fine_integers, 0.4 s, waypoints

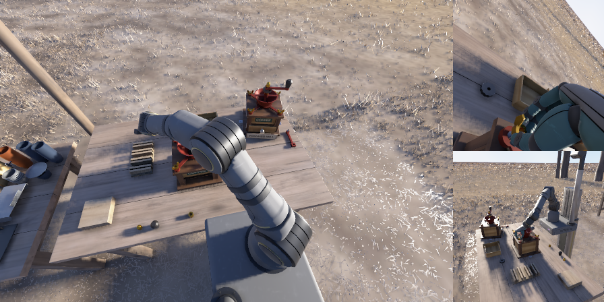R 540 270 951, 1 -2 -100, 92 -39 2, 9, tips 13 27 105, 18 49 105, 3 47 105. Base. Head -11 54. Camera 11 145 1525, 57 -12 -81, -20 -98 0
53954,26951,95116,25996,17203,-4,876,1326,2653,10455,1790,4884,10504,341,4693,10473,0,0,0,-2002,9481

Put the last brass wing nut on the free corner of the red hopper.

53905,27205,94804,25579,17581,-14,0,1456,4379,9851,1696,3811,10071,384,4150,10218,-13,2,2,-2001,9451
